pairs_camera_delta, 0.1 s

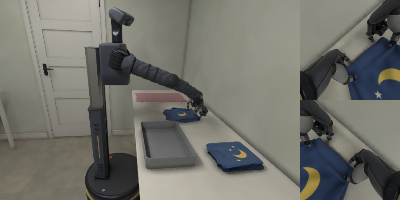R 394 132 1293, -23 86 45, 92 3 40, 26, tips 15 19 124, 15 76 125, 6 43 74, -10 41 66, -21 39 59. L 376 82 1428, -20 96 19, -98 -21 5, 27, tips 15 -18 124, 15 -75 125, 7 -44 74, -10 -40 66, -21 -39 59. Base. Camera 592, 4 -94 -35

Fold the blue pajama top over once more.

R: position x=+1 y=-13 z=-5 grip=+1 thumb thumb_x=+0 thumb_y=+0 thumb_z=+0 index index_x=+0 index_y=+0 index_z=+0 middle middle_x=+0 middle_y=+0 middle_z=+0 ring ring_x=+0 ring_y=+0 ring_z=+0 little little_x=-1 little_y=+0 little_z=+0 | L: position x=+1 y=-14 z=-4 grip=+1 thumb thumb_x=+0 thumb_y=+0 thumb_z=+0 index index_x=+0 index_y=-1 index_z=+0 middle middle_x=+0 middle_y=+0 middle_z=+0 ring ring_x=+0 ring_y=+0 ring_z=+0 little little_x=+0 little_y=+0 little_z=+0 | base forward=+0 left=+0 turn_left=+0.0
